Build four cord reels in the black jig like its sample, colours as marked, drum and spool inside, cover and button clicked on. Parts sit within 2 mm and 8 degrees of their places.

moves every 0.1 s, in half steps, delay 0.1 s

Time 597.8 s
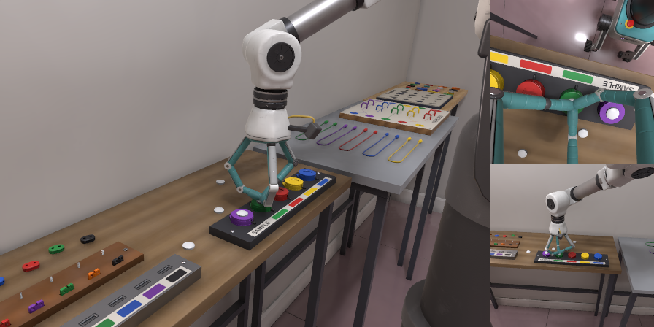C520 R512589429500600500423500436000t500496667i505503668m495504667e580466456

R501536497t500522483i473484477m526484478
R501536497t500523484i472483478m527483479
Rt500522486i473484481m527484481
hold
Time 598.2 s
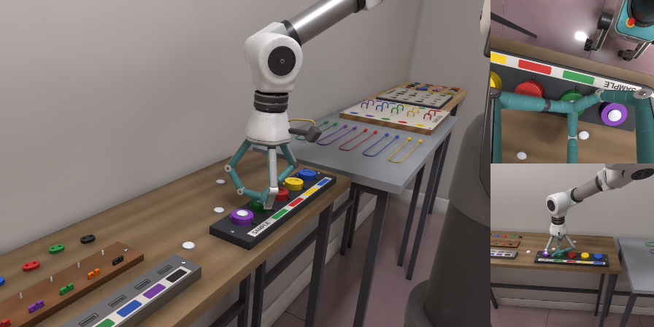C520 R512591429499600501423500436000t500497662i504503663m495503663e580467456

hold
R500518496t500521487i474484482m526485483
R500504496t500512493i482489490m518489490
R500490496t500495501i500499499m500499499
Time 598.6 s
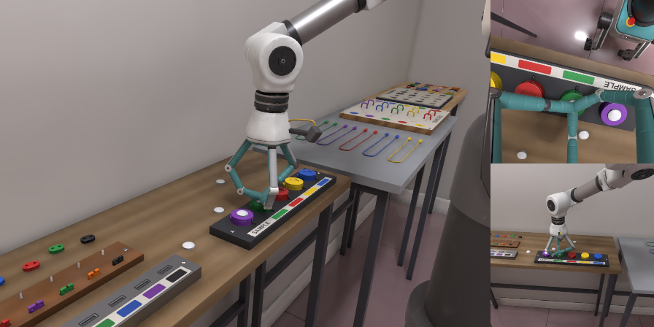C520 R512591429499600501423500436000t500497663i504503664m495503663e580467456

R500478496499498498500t500483504i513507503m488507503e504486502
R492468488499494498500t500483504i514509503m486509503
R482462476500488500500i511507503
R457470452498476501500
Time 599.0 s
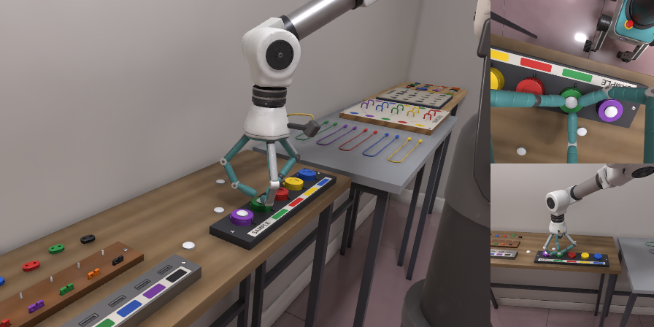C520 R512588428500600500424500435026t500480667i516509667m484509667e580466456

R433482429498466501500
R413490411498458501500e402518492
R404494400498452501500
R402496397498450501500
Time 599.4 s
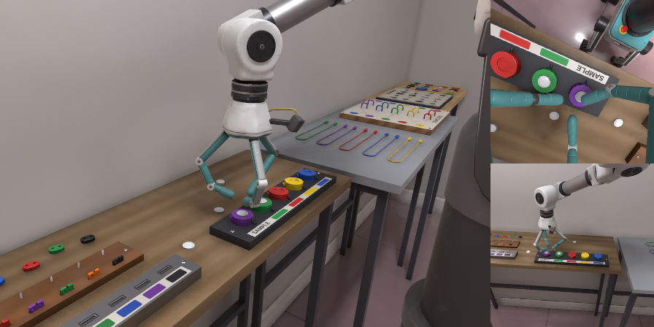C520 R501585417500600499438499422030t500479667i518510667m482511667e570467456

R402500397497450502500
R415510410497456502500
R433522429499462503500e418524470
R459526455499476503500
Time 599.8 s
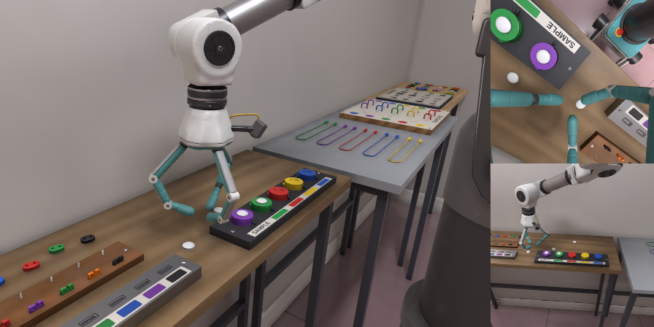C520 R485586402500600497461497408030t500479667i518510667m482511667e551471451

R480524477
R495516492
hold
hold
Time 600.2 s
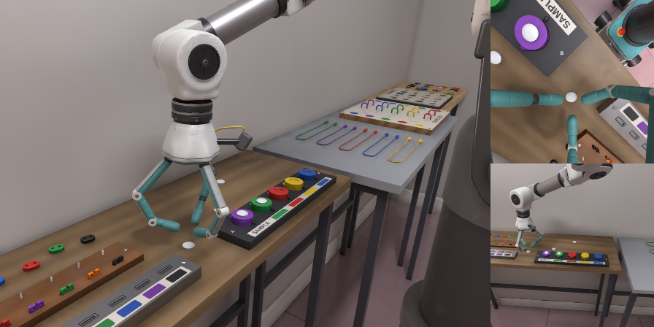C520 R481590398499600497469497405030t500479667i518510667m482511667e544474448

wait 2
R501506497
R500514496
R500522496
R500524496
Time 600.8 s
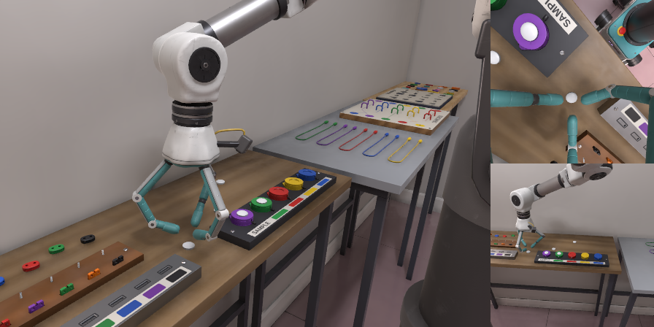C520 R481591398499600497469497405030t500479667i518510667m482511667e544475448

R501524497
R500524500
R501520497
R501516497
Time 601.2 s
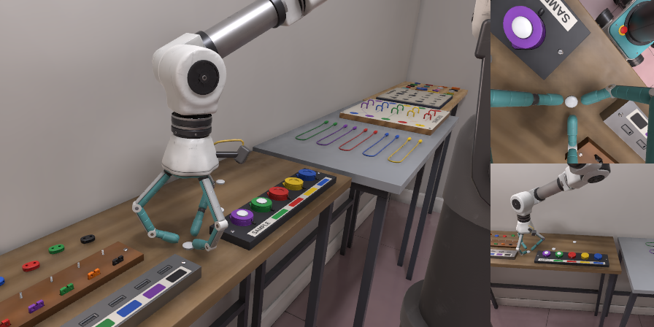C520 R481595398499600497469497405030t500479667i518510667m482511667e543478447

hold
hold
hold
Rt500502500i498499500m502499500
Rt500505500i496498500m504497500
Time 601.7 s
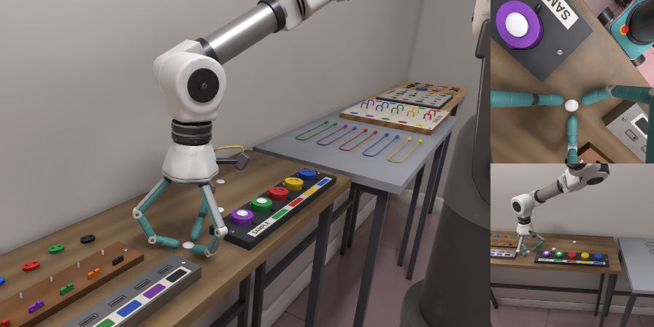C520 R481597398499600497469497405030t500479667i518510667m482511667e543479446

Ri496498500
Rt500504500i496498500m504498500
Rt500504500i496497500m504498500
Rt500504500i496497500m504498500
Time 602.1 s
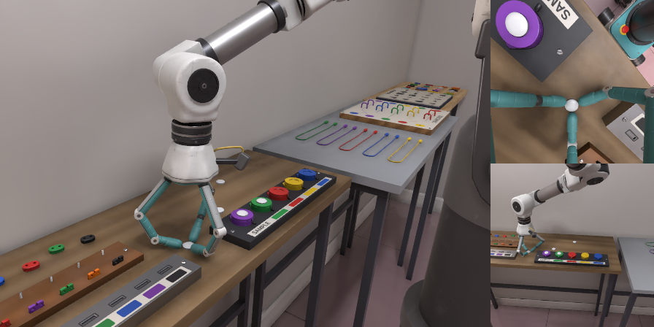C520 R481597398499600497469497405019t500484667i514508667m486508667e543479446

Rt500504500i496497500m504498500
Rt500502499i497499498m502499499
Rt500503497i495498496m505497497
Rt500502498i496498497
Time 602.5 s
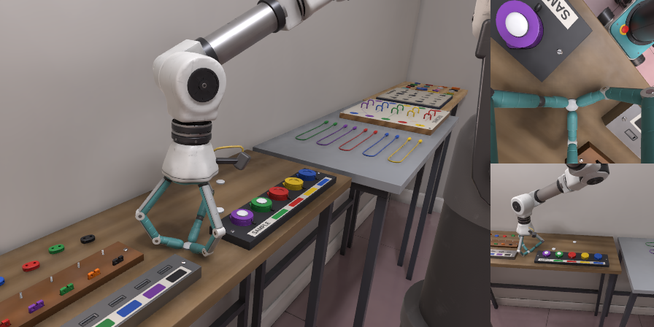C520 R481597398499600497469496405014t500487667i511506668m488507668e543479446

R501498497t500504498i495496497m506496497
R501494497t500505498i494496497
Rt500506498m507496497
R499494498i492495496m508495495
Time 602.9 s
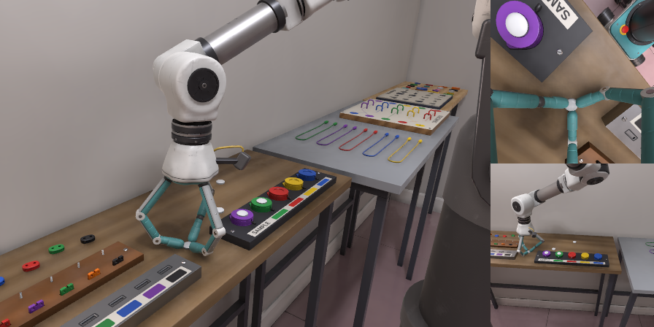C520 R481597398499600497469497405013t500487666i511506667m488507667e543479446

R501494497
R501492497t500507496i491494495m509494494
hold
R501494497t500509495i489494494m511494494
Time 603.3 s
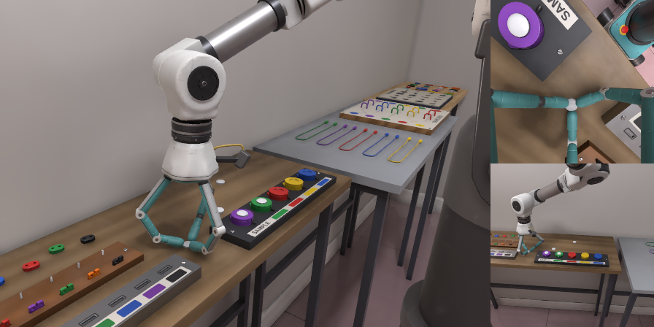C520 R481596398499600497469497405013t500487667i511506667m488507667e543478446

R501494497
hold
hold
hold
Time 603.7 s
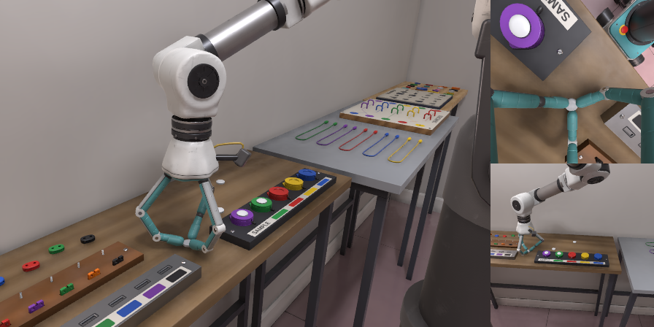C520 R481596398499600497469497405013t500488667i511506667m488507667e543478446

R502496499t500511493i486492492m514492491
R502494499t500512493i485491491m515491491
R501486497t500513492i484490490m516491490
R501478497
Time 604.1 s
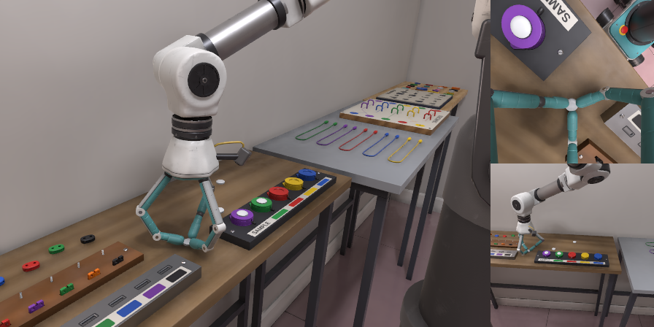C520 R481595398499600497469497405013t500488666i511506667m488507667e543478446

R501466497t500514491i483490489m517490489
R505456504t500515491i482489489m518489488e511472514
R521450522502500499500
R541452540t500516490i481488487m520488487
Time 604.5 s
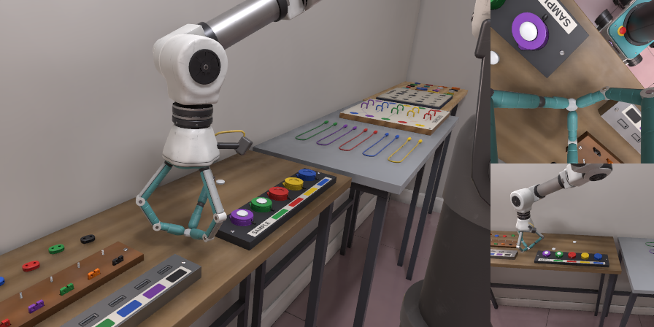C520 R481590398499600497469497405013t500488666i511507667m488507667e544475448

R558466560
R567480571
R572490575502500499500
R572496577e588474522
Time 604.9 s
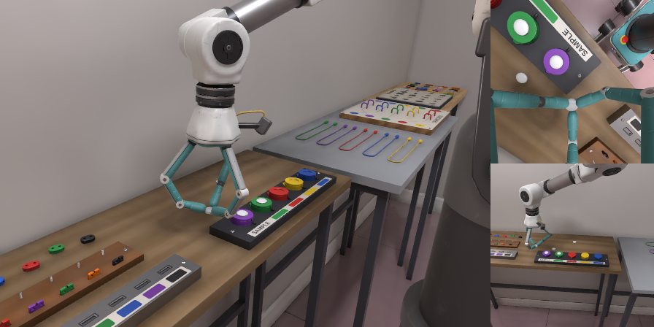C520 R491585408499600497469497405013t500488666i511507667m488507667e554470453

R572496577e586470518
R572498577503500498500
R573498576
R573498576
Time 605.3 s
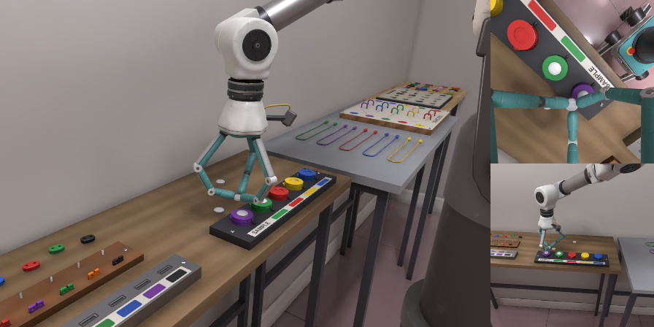C520 R502585422499600499469498405013t500488666i511507667m488507667e568465456

R573498576
R573498576502500499500
R570498574
R562500567
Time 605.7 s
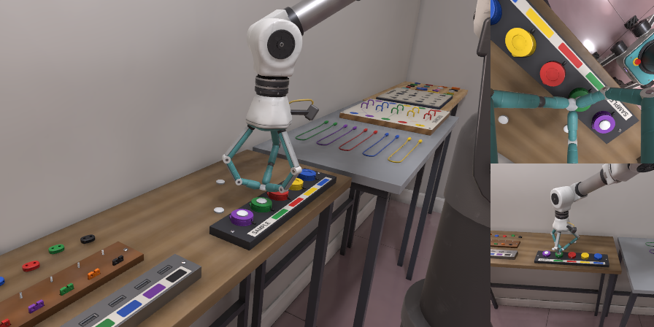C520 R514585435500600499469499405013t500488666i511507667m488507667e583462457

R544506545503500501500
R524510525e518494498
R510510508
hold
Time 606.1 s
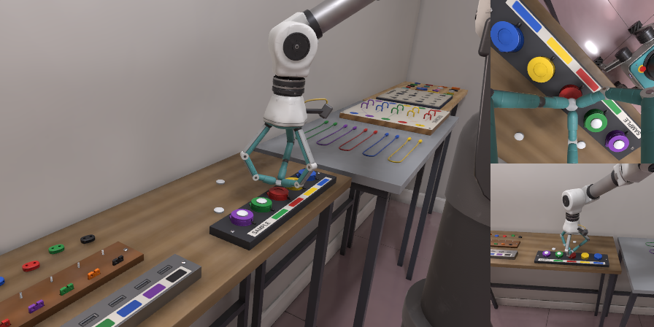C520 R521586442500600500469500405013t500488666i511507667m488507667e591460456

hold
hold
hold
R501506497t500514491i483490489m517490489
R501514497t500513492i484490490m516491490
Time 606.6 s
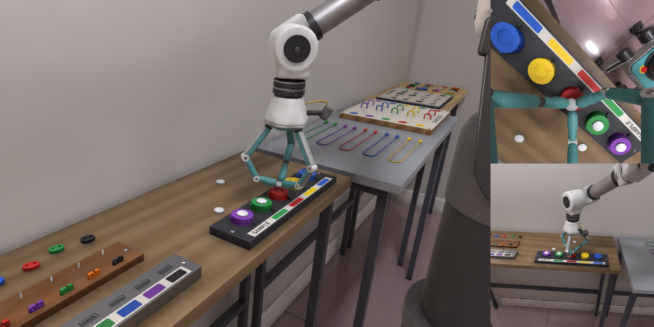C520 R521587443500600500469500405013t500488666i511507667m488507667e591460456

R501516497t500511493i485491491m515491491
R499512498t500511494i486492492m514492492
Rt500510494i487492492m513492492
Ri487492493
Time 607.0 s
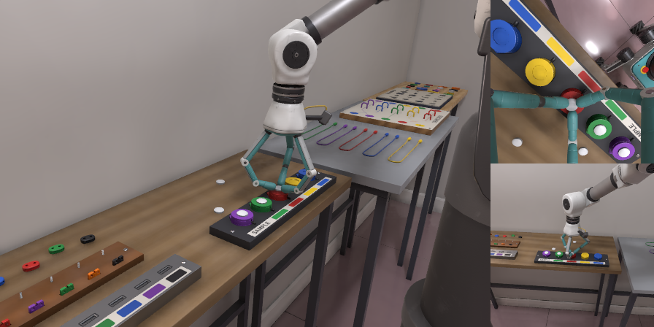C520 R521590443500600500469500405013t500488666i511507667m488507667e590461456

Rt500510495i488492493m513493493
Rm512493493
Rt500509495
Ri488493493
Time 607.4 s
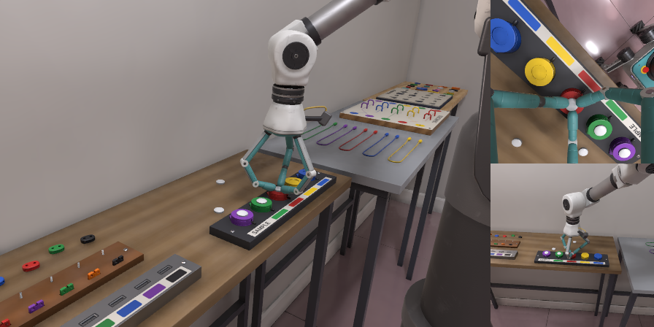C520 R521590443500600500469500405013t500488666i511506667m489507667e589461456

Rt500505498i494496497m506496497
Rt500501500i499500500m501500500
Rt500499500i501500500m499501500
Rt500498500i502501500m498501500
Rt500497500i502501500m497501500
Rt500496500i503502500m497501500
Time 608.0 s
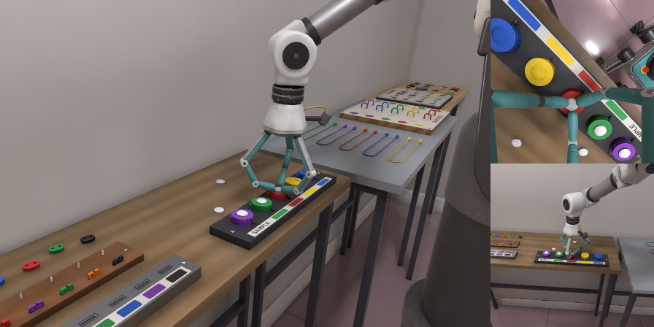C520 R521590443500600500469500405015t500487667i512507667m488508668e589461456

hold
Rt500498501
Ri501501500
R501494497
R501488497
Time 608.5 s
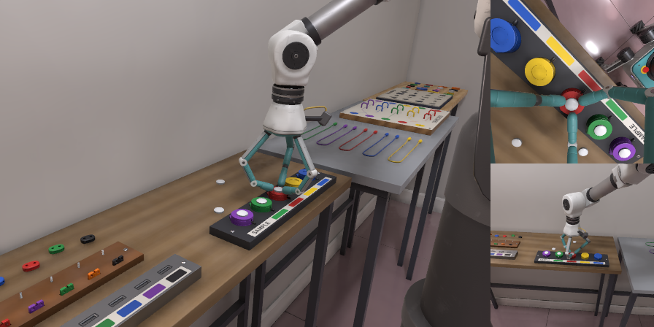C520 R521590443500600500469500405022t500482668i515509668m485509668e589461456

R500480496
R501480494
hold
R501492497
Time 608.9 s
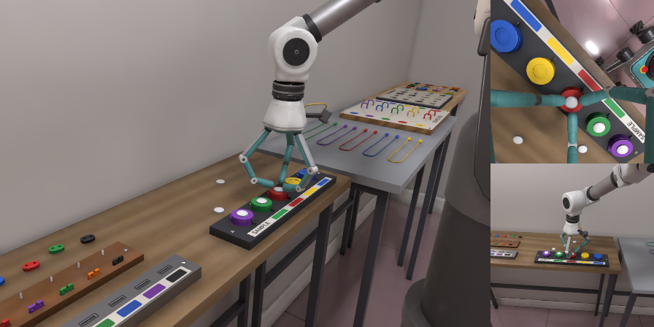C520 R521588443500600500469500405023t500482668i516509668m485509668e590460456

hold
hold
hold
R501496497t500505500i496497500m504497500
hold
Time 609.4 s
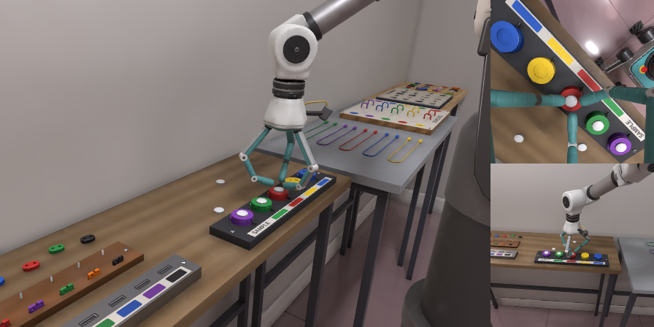C520 R521587443500600500469500405022t500483668i515509668m485509668e591460456

Rt500505500i496497500m504498500
Rt500505500i495498500m505498500
Rt500505500i495498500m504498500
Rt500505500i495498500m504497500
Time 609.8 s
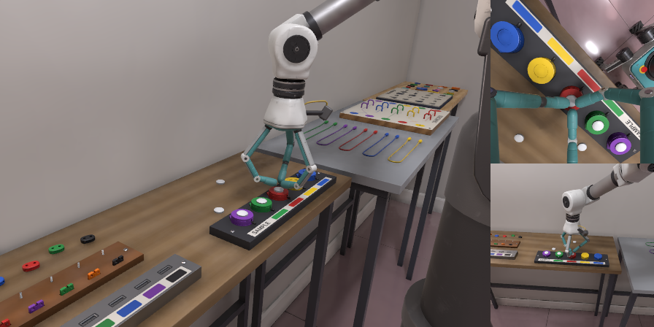C520 R521587443500600500469500405008t500490668i509505668m491505668e591460456

Rt500505500i496497500m504497500
Rt500505500i496497500m504498500
R502502499t500503498i497498498m503499498
R502508499t500503497i496497497m504498497
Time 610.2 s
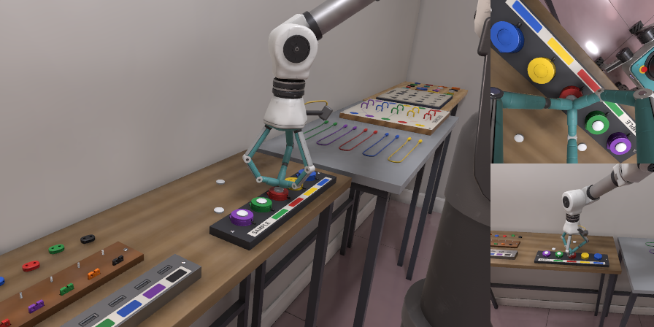C520 R521587443500600500469500405000t500495669i505503669m494503668e591460456

R502514499t500503497
R501518497t500503499
R501520497m504498498
R501520497
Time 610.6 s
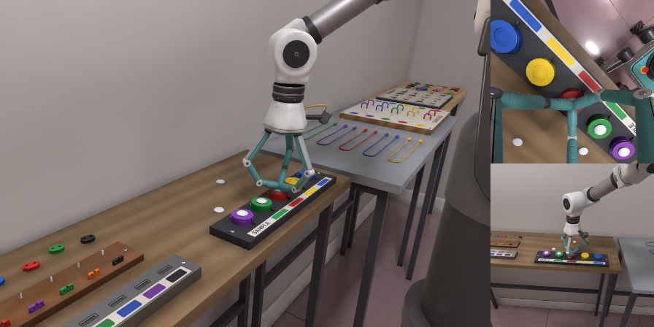C520 R521589443500600500469500405000t500495667i505503668m494503667e590461456

R502526496t500511494i486492492m514492492
R502534496t500519487i477486483m523487483
R500536496t500523483i472483478m528484478
Rt500521486i473483481m527484481
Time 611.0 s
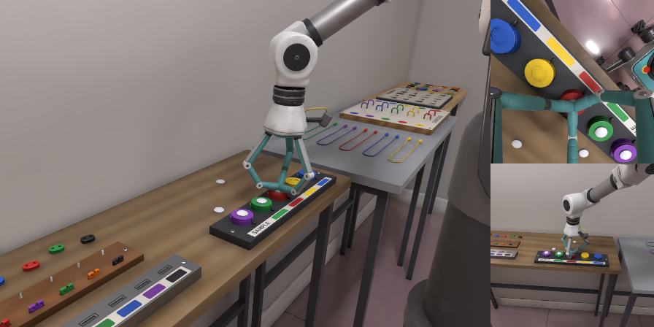C520 R522591443499600501469500405000t500497663i504504664m495503664e589462456

hold
hold
R500516496i474484483m526485483
R500504496t500512493i482489490m518490490
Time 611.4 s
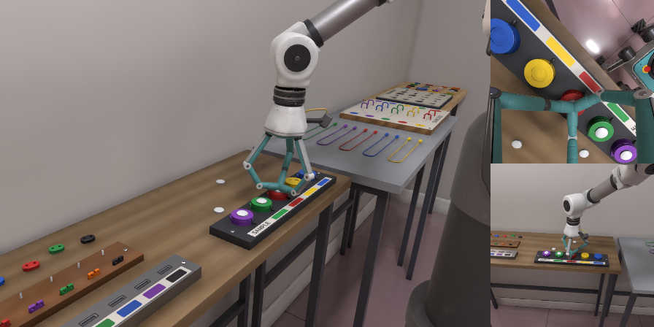C520 R521591443499600500468500405000t500497662i504503663m495503663e589462456

R500490496t500495501i500499500m500500499
R500478496501498497500t500483504i513507503m488507503
R493468493501488497500t500483504i514508503m486509503
R482462488499472498500e493482504
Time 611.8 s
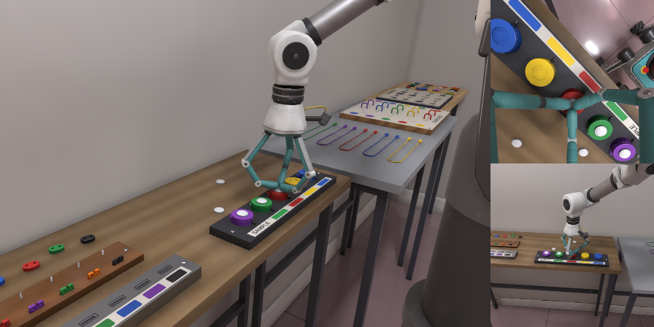C520 R521589443500600500469500405014t500485666i511506666m489506665e590462456

R461470477499448498500
R437480469499424498500
R417490463499404498500
R406494458497392499500
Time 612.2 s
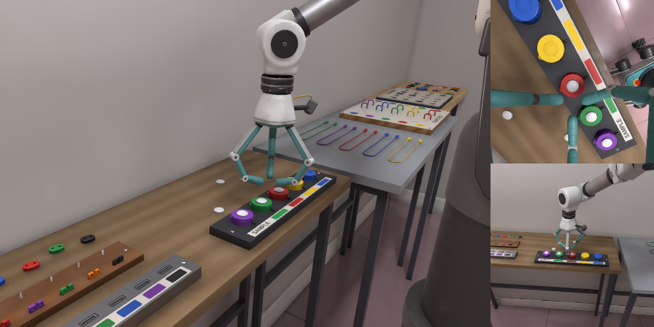C520 R515585440501600500500500400030t500479667i518510667m481511667e585460457

R402498456497388499500e399510499
R402500456496388498500
R417510463497398499500
R435518470497414499500
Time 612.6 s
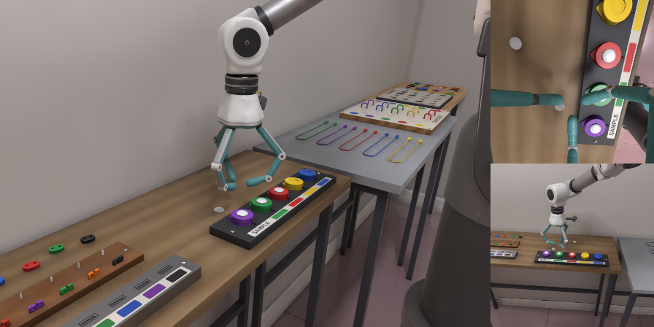C520 R499585433502600499558497419030t500479667i518510667m481511667e569462457

R464524481498444501500
R483524489
hold
hold
